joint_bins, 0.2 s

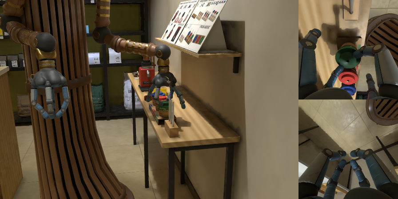R joints 8 -42 13 126 2 -71 -62, 256 -399 209, 20 -18 -96, 70 71 1, 25, tips 0 -22 179, 23 0 179, 0 23 179, -23 0 179. L joints 8 -13 -9 97 -6 -84 86, 423 241 109, 0 8 -100, -9 -99 -8, 49, tips 0 33 164, 115 0 177, -1 -35 164, -115 0 177. Torso joints 740. Base. Camera 1163 -1160 578, -50 82 -27, 86 51 -2

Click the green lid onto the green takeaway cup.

123 135 122 129 126 114 127 34 128 128 128 128 128 128 128 128 128 128 128 128 128 128 128 130 128 127 128 58 128 131 129 128 128 128 128 123 130 128 128 128 128 128 128 128
